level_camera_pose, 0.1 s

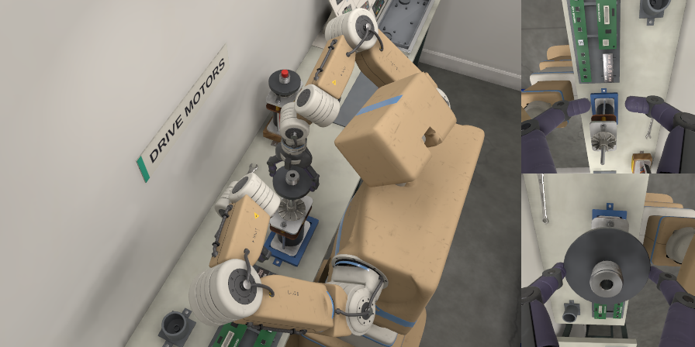R 45 1077 701, 0 100 0, 90 0 -43, 96, tips 0 -58 147, 0 54 147. L -79 1073 493, 0 100 0, -90 0 43, 37, tips 0 27 130, 0 -27 130. Base. Camera 1388, -3 83 56, 100 4 0
R511769425500600500590500457096t500500500i500500500 L480768373500600500410500543037t500500500i500500500 B500500500

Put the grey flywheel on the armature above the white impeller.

R511772423500600500590500457081t500544494i500437482 L480768374500600500410500543037t500501499i500499500
